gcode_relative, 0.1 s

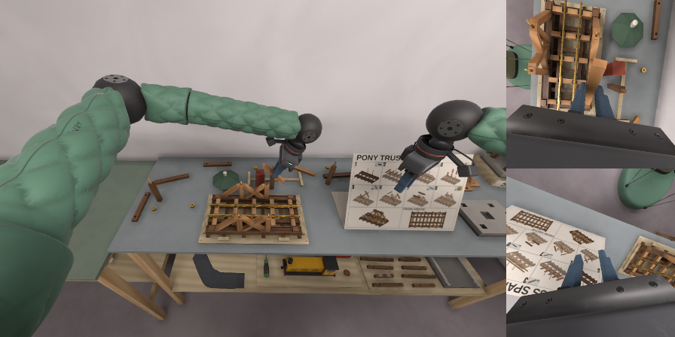R 541 -429 1162, 0 0 -100, -54 84 0, 30. L 671 -72 1079, 4 37 -93, 99 -11 0, 17. Base. Head 1 43. Camera 146 -5 1595, 73 2 -69, 3 -100 0

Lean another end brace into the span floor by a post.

T2 G91 G1 X2.5 Y-6.6 Z-20.0 A0.7 B0.1 C1.5 S0.0
